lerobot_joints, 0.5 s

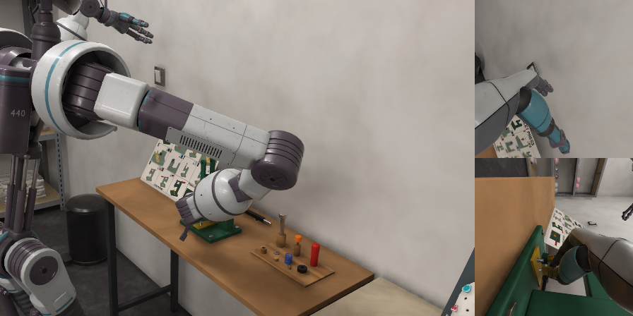R joints 74 59 -120 120 -52 -47 56, 547 -177 60, 85 -13 -51, 24 96 15, 0, tips 22 47 153, 25 66 155, 9 56 78. L joints 61 43 -4 106 61 -85 104, 756 336 645, 48 -84 -27, -71 -55 44, 119, tips 21 14 152, 30 -130 154, 6 -130 154. Torso joints 548. Base. Camera -735 -1159 837, 78 53 -33, 57 -82 5
{"right_j1.pos": 74.4, "right_j2.pos": 59.3, "right_j3.pos": -119.8, "right_j4.pos": 120.4, "right_j5.pos": -52.3, "right_j6.pos": -47.1, "right_j7.pos": 56.2, "right_grip.pos": 0, "right_thumb_x.pos": 22.1, "right_thumb_y.pos": 46.7, "right_thumb_z.pos": 153.3, "right_index_x.pos": 24.7, "right_index_y.pos": 66.3, "right_index_z.pos": 155.3, "right_middle_x.pos": 8.6, "right_middle_y.pos": 56.3, "right_middle_z.pos": 78.3, "left_j1.pos": 60.8, "left_j2.pos": 43.4, "left_j3.pos": -3.5, "left_j4.pos": 106.3, "left_j5.pos": 61.0, "left_j6.pos": -85.1, "left_j7.pos": 103.7, "left_grip.pos": 100, "left_thumb_x.pos": 21.4, "left_thumb_y.pos": 13.5, "left_thumb_z.pos": 151.9, "left_index_x.pos": 29.9, "left_index_y.pos": -129.6, "left_index_z.pos": 153.6, "left_middle_x.pos": 5.8, "left_middle_y.pos": -130.1, "left_middle_z.pos": 154.5, "t1.pos": 548.0, "forward.pos": 0.0, "left.pos": 0.0, "turn_left.pos": 0.0}

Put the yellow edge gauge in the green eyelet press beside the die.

{"right_j1.pos": 74.2, "right_j2.pos": 59.2, "right_j3.pos": -119.7, "right_j4.pos": 120.1, "right_j5.pos": -52.0, "right_j6.pos": -46.7, "right_j7.pos": 56.4, "right_grip.pos": 0, "right_thumb_x.pos": 22.5, "right_thumb_y.pos": 46.1, "right_thumb_z.pos": 153.4, "right_index_x.pos": 24.7, "right_index_y.pos": 66.5, "right_index_z.pos": 155.4, "right_middle_x.pos": 8.7, "right_middle_y.pos": 56.3, "right_middle_z.pos": 78.2, "left_j1.pos": 60.8, "left_j2.pos": 43.4, "left_j3.pos": -3.5, "left_j4.pos": 106.3, "left_j5.pos": 61.0, "left_j6.pos": -85.0, "left_j7.pos": 103.7, "left_grip.pos": 100, "left_thumb_x.pos": 21.3, "left_thumb_y.pos": 13.5, "left_thumb_z.pos": 151.9, "left_index_x.pos": 29.9, "left_index_y.pos": -129.5, "left_index_z.pos": 153.6, "left_middle_x.pos": 5.8, "left_middle_y.pos": -130.0, "left_middle_z.pos": 154.5, "t1.pos": 548.1, "forward.pos": 0.1, "left.pos": 0.0, "turn_left.pos": 0.0}
